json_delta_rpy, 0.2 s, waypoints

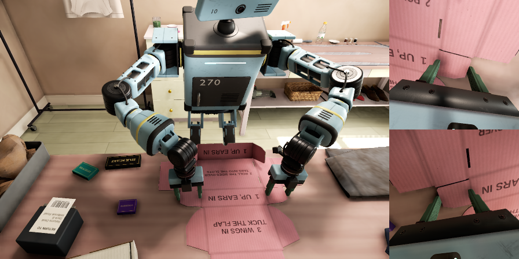R 559 -164 18, 1 9 -100, 0 100 9, 66. L 558 162 18, -1 -9 -100, -1 100 -9, 66. Base. Camera 1044 -178 687, -79 5 -61, 5 100 1

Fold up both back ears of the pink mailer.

{"right": {"position": {"x": -0.6, "y": 4.8, "z": 10.0}, "rotation": {"roll": 0.9, "pitch": -0.1, "yaw": 0.2}, "grip": 0.58}, "left": {"position": {"x": -0.8, "y": -4.7, "z": 10.0}, "rotation": {"roll": -1.0, "pitch": 0.0, "yaw": -0.1}, "grip": 0.58}, "base": {"forward": -0.1, "left": -0.1, "turn_left": 0.0}}
